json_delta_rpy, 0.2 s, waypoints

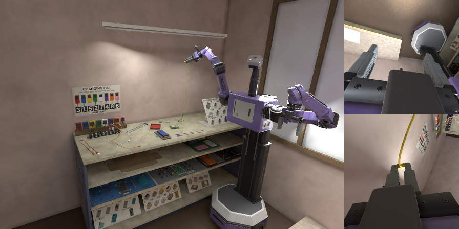R 227 -664 652, 69 -56 -46, 31 80 -51, 15. L 308 463 349, 0 0 -100, 0 -100 0, 94. Base. Camera 1427 1025 753, -50 -81 -30, -85 52 4

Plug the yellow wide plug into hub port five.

{"right": {"position": {"x": 0.3, "y": -27.0, "z": 4.5}, "rotation": {"roll": -4.9, "pitch": 4.0, "yaw": -2.0}, "grip": 0.00}, "left": {"position": {"x": 0.0, "y": -0.5, "z": 0.2}}}
